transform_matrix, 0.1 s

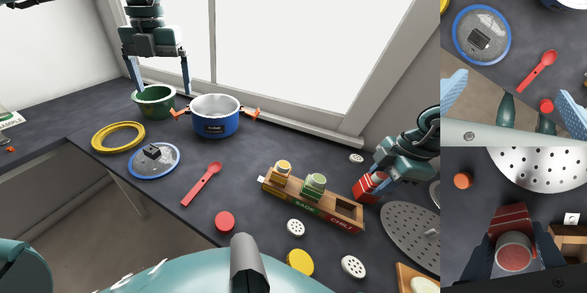R 419 -373 70, 0 1 -100, -99 17 0, 45. L 484 193 280, 0 0 -100, 0 -100 0, 110. Base. Camera 112 10 441, 73 9 -67, 12 -99 0
right matrix: -0.169 -0.986 0.002 0.419 -0.986 0.169 0.009 -0.373 -0.009 -0.001 -1.000 0.070; gripper: 0.045
left matrix: 1.000 0.001 0.000 0.484 0.001 -1.000 -0.001 0.193 0.000 0.001 -1.000 0.280; gripper: 0.110
base: 0.000 0.000 0.000

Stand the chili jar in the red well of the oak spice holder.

right matrix: -0.065 -0.998 0.003 0.419 -0.998 0.065 0.000 -0.371 0.000 -0.003 -1.000 0.083; gripper: 0.036
